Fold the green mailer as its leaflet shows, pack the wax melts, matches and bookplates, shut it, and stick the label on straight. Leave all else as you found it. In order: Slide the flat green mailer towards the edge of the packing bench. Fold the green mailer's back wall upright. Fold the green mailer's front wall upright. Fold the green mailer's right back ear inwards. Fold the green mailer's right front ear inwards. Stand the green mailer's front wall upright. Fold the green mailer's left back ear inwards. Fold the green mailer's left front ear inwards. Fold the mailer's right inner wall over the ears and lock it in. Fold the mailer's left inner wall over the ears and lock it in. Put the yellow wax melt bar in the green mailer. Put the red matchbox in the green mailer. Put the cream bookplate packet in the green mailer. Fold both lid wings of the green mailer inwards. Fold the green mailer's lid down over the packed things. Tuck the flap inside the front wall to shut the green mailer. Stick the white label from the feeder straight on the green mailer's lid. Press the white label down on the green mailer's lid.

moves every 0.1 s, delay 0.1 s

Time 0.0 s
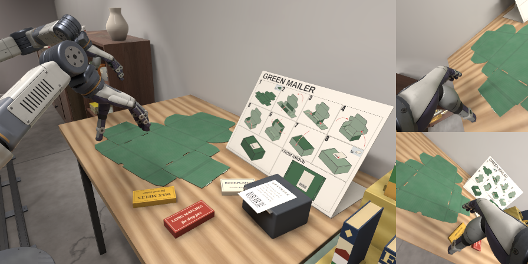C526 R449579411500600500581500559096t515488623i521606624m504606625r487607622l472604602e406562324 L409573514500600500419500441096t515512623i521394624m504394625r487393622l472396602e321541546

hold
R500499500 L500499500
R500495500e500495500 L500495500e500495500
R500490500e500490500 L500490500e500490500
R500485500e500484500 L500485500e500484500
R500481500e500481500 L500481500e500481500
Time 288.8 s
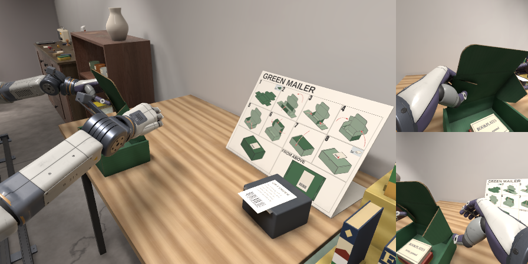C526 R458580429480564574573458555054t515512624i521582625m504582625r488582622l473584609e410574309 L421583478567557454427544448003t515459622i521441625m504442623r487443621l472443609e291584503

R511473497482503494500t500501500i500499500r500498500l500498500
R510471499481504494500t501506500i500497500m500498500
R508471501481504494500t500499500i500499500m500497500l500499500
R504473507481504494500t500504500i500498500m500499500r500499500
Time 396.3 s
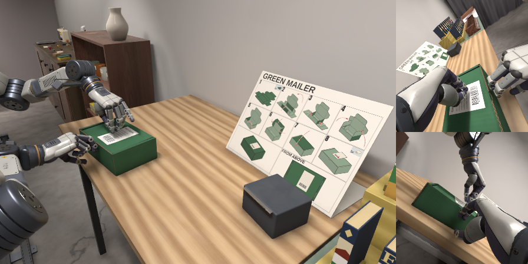C526 R411612437549574546554433550030t515524624i524569625m506570625r490540566l479539560e421581334 L430597454517598488420521556000t514457622i522449626m504450625r487449622l472396602e329581495

L506507520
L502510507501500500500m500501499
L500511502
L499509500
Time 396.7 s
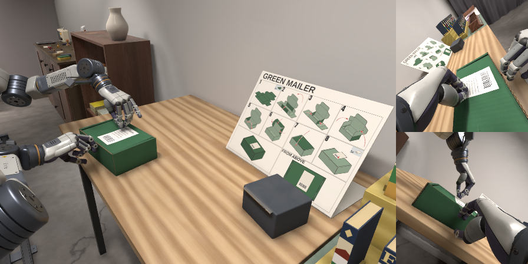C526 R411612437549574546554433550030t515524624i524569625m506570625r490540566l479539560e421581334 L433599465517598488420521556000t514458622i522449626m504450626r487449622l472396602e329579498

L499504500
L494503495t501494499i499505498m500502499
L487503489t503486495i499509496m501505498
L482503484t503481493i498512495m501506498
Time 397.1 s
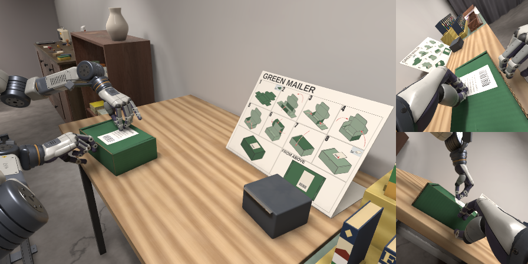C526 R411612437549574546554433550030t515524624i524569625m506570625r490540566l479539560e421581334 L432601464517598488420521556000t514457622i522450626m504450625r487449622l472396602e328580498

L480503483
L480503483t503484493i498511495m500505497
L480504483i498512495
L480504483m501506497
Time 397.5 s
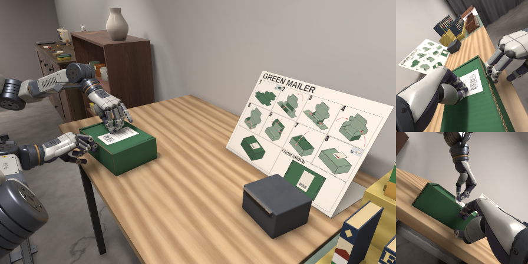C526 R411612437549574546554433550030t515524624i524569625m506570625r490540566l479539560e421581334 L425601458518598488420521556000t513453622i522450626m504450625r487449622l472396602e323583497

L481503483i498512495
L486503488
L493502494t503487494i498511495m500505497
L498493498t502495498i498505498m500503499
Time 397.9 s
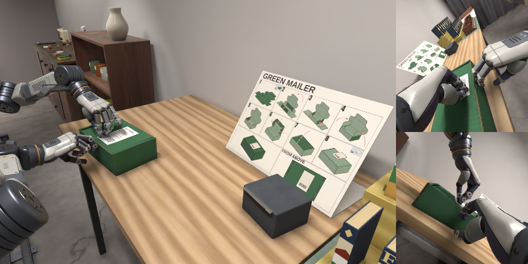C526 R411612437549574546554433550030t515524624i524569625m506570625r490540566l479539560e421581334 L418601452518598488420521556000t514453621i523451625m504450625r487449622l472396602e318585497

L499481499t501504501i499500500m499500500
L500478499t501504501
L500486500
L500495500
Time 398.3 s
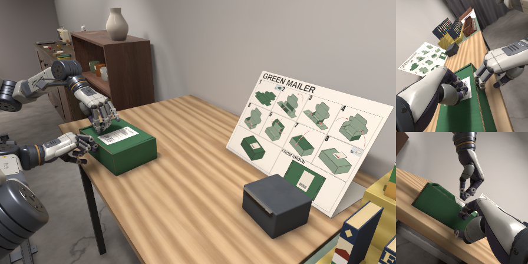C526 R411612437549574546554433550030t515524624i524569625m506570625r490540566l479539560e421581334 L418596452517598488420521556000t514456622i522449626m503449625r487449622l472396602e320584498

L500498500
Lm501501500
hold
hold
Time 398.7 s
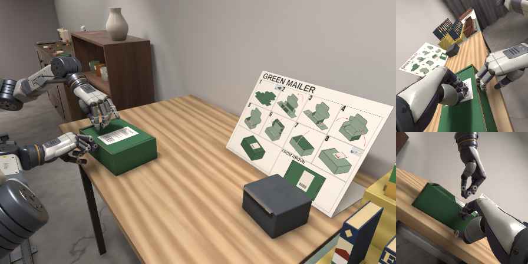C526 R411612437549574546554433550030t515524624i524569625m506570625r490540566l479539560e421581334 L418594452517598488420521556000t513456622i522449626m503449625r487449622l472396602e320583498

R496499493e502497498 L499508503504500496500
R494497486 L499515505507500492500
R498494480 L498517504506500493500
R506492477 L499514502
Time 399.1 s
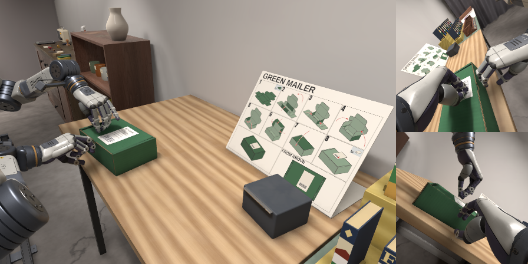C526 R410612434549574546554433550030t515524624i524569625m506570625r490540566l479539560e422580333 L418597453522597493421522557000t514457622i522449626m504450626r487449622l472396602e318585498

R517490473 L500512500m500501499
R525488471 L501512500
R529487469 L500507500
R530487469e510456467 L500505500t501497499i499505498m500503499r500504500
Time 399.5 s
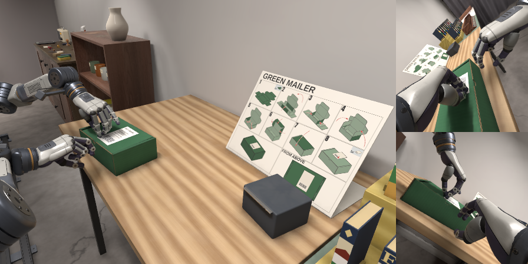C526 R415608424549574546554433550030t515524624i524569625m506570625r490540566l479539560e425571321 L418601453525597495422523558000t514457622i522450626m504450625r487449622l472396602e315586497

R530488469e508454469 L501497499t502489496i499508497m500504498r500500499
R530488469 L503488497t503482493i498514494m501507497r500504499
R529488469 L510487490t503484493i498512495m501505497r500500499
R527487470 L516493483t503485493i497510495r500498500
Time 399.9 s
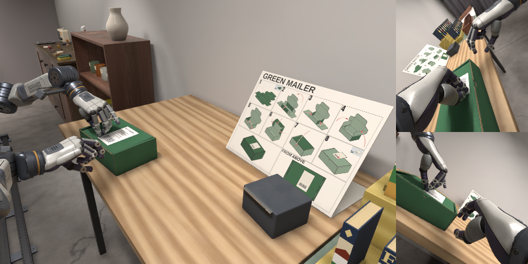C526 R427603411549574546554433550030t515524624i524569625m506570625r490540566l479539560e427553308 L418600453524597495422523558000t514454622i523451625m504450625r487451621l472396602e316586497

R524489474 L513503485t503485494
R520491479 L507509493i496509496
R513494486 L501513499t504486494
R508496492 L500512500
